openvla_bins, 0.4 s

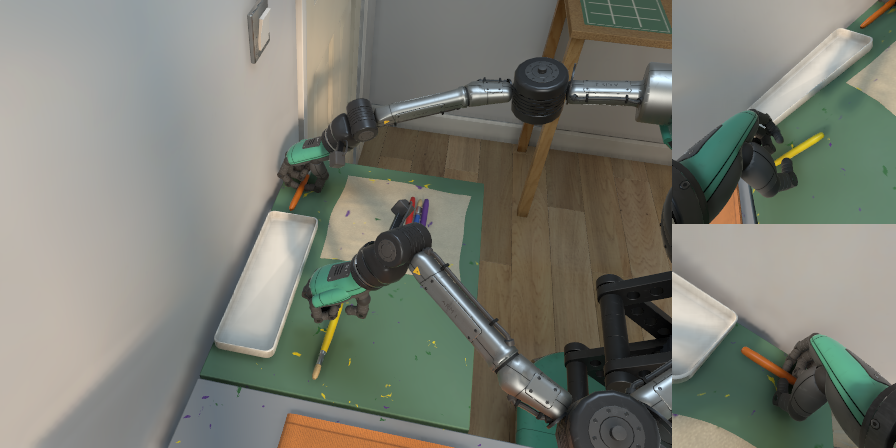R -74 -72 1286, -9 72 69, -96 -25 12, 3, tips 17 33 106, 18 58 108, 6 44 74, -10 40 66, -22 39 60. L 2 145 987, 4 73 68, 96 15 -22, 13, tips 17 -27 107, 18 -67 108, 6 -43 74, -10 -40 66, -22 -39 59. Base. Camera 834, 2 -72 -69

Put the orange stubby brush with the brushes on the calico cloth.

128 126 127 128 128 128 0 129 130 126 129 126 126 128 128 125 128 128 126 129 128 126 121 140 123 130 123 136 35 128 128 128 128 128 128 128 128 128 128 128 128 128 128 128 128 128 128
